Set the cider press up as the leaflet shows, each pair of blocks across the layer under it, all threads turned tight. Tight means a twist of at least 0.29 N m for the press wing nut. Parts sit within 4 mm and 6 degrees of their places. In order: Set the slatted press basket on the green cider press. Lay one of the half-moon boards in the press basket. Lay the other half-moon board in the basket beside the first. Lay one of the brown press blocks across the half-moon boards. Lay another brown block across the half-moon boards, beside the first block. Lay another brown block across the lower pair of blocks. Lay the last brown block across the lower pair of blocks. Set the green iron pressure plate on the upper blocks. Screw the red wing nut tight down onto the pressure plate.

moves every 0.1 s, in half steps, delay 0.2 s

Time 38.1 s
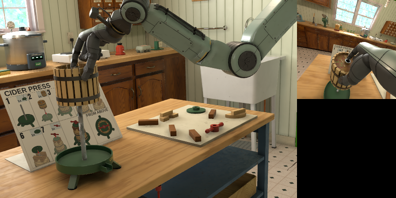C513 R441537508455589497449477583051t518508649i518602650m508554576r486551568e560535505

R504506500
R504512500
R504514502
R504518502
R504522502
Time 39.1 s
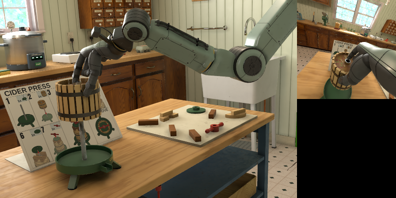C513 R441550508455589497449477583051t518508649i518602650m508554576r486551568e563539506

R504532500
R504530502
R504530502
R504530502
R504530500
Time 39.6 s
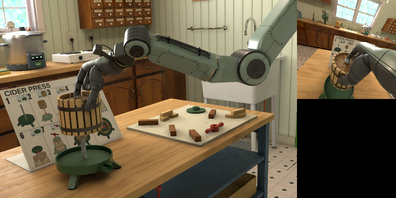C513 R441561508455589497449477583051t518508649i518602650m508554576r486551568e566541507

R504530500
R504530500
R504530500499500502500
R504530502
R504530502
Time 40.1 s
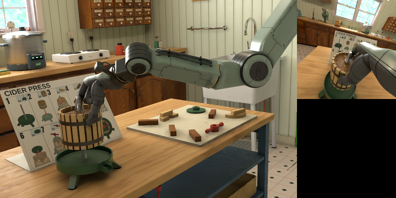C513 R441572508455589497449477583051t518508649i518602650m508554576r486551568e568543508

R504528500
R504524500
R504520500
R504514502
R504512502
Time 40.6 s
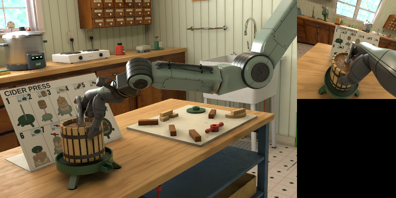C513 R441582508454589496449478583051t518508649i518602650m508554576r486551568e570544508

R504506502t502532496i505470496
R504502500
hold
hold
hold
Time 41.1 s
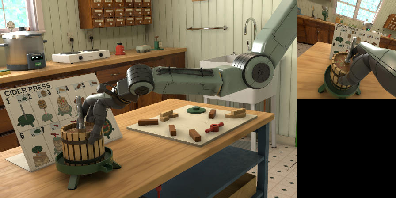C513 R441586508454589496450478583051t518509649i520603650m508554576r486551568e570544508

R502502501501500498500t501516499i501484499
Rt500499500i500499500
Ri500501500
hold
Rt500499500i500500501
R501500498i500500501
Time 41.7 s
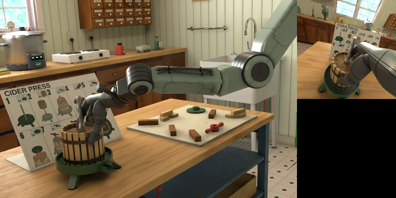C513 R441586509455589496449478583053t518507649i520605650m508554576r486551568e569544508

Rt500495500i500504500m500500501r500500501
Rt501493500i500508499m500499506r500498505
Ri499508499m500498509r500499506
R500498500t501497500i499504500m500498509r500499506
R501490503i499500500m500500507r500499506
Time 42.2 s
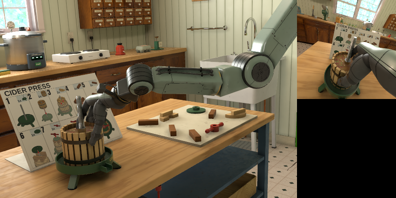C513 R441586508455589496449478583060t518503649i520610650m508553578r487551569e569544508

R505480504i500498500m500501505r500499506
R513474510r500499504
R523472516
R529480523
R531490524r500500501
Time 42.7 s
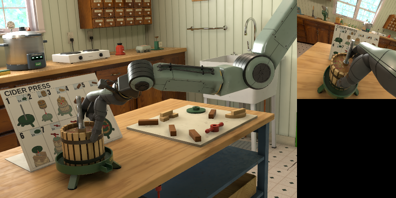C513 R443582509455589496449478583064t519499649i519612650m508553589r487549579e571545509

R525496519
R516500513
R510502508
hold
hold
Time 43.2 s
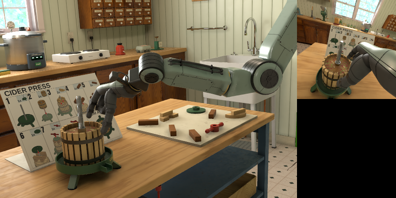C513 R450579515455589496449478583064t519499649i519612650m508553589r487549580e578550512

R500498500
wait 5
R497502501
hold
hold
hold
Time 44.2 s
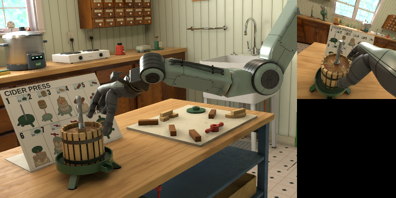C513 R450579515455589496449478583064t519499649i519612650m508553589r487549580e578550512

R522500516t500503500i500496500
R546502535t500506500i500492500
R563504551498500499500t500509500i500490500
R570504560497500497500t500511500i500489500
R574506566t500511500i500489500
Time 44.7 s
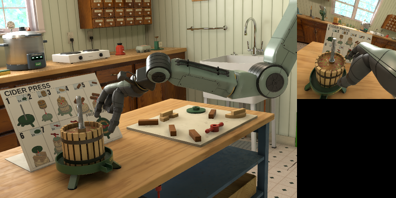C513 R457580520455589496449478583057t519503649i520607650m508553589r487549580e583553514

R576510567499502497500t500511500i500489500
R576512567499502497500t500510500i500489500
R575510569499500497500t500510500i500495500
R574510570498500495500t500508500i500495500
R574512570498502495500t500503500
